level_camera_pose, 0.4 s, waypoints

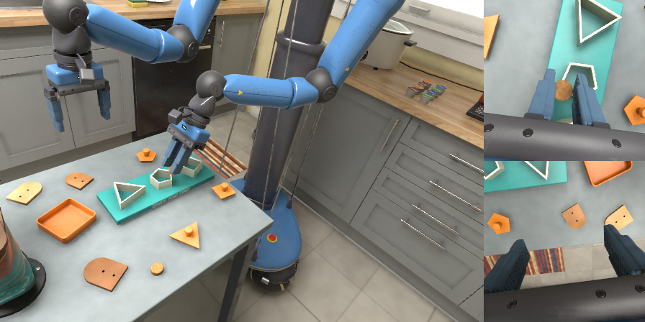R -299 409 604, 0 100 -6, -67 -4 -74, 94. L -96 517 605, -34 87 -37, -74 0 68, 25. Camera 610, 10 61 78, 99 -16 0
R425602401500600494433496426094 L476629401466587463426500568025

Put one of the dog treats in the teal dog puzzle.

L472630402466587464427500568024
